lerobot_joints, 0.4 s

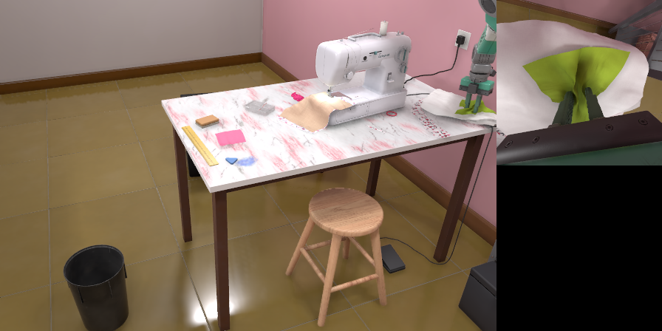R joints 60 48 -133 74 44 -49 26, 333 -56 779, 2 -5 -100, 41 -91 5, 24. Torso joints 434. Base. Camera -1111 -1270 1530, 31 79 -52, 93 -37 0
{"j1.pos": 60.5, "j2.pos": 48.5, "j3.pos": -132.9, "j4.pos": 74.3, "j5.pos": 44.0, "j6.pos": -49.3, "j7.pos": 26.1, "grip.pos": 21, "t1.pos": 433.8, "forward.pos": 0.0, "left.pos": 0.0, "turn_left.pos": 0.0}

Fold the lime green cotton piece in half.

{"j1.pos": 60.9, "j2.pos": 48.8, "j3.pos": -133.1, "j4.pos": 75.2, "j5.pos": 43.7, "j6.pos": -49.6, "j7.pos": 26.5, "grip.pos": 12, "t1.pos": 433.7, "forward.pos": -0.2, "left.pos": 0.0, "turn_left.pos": 0.0}
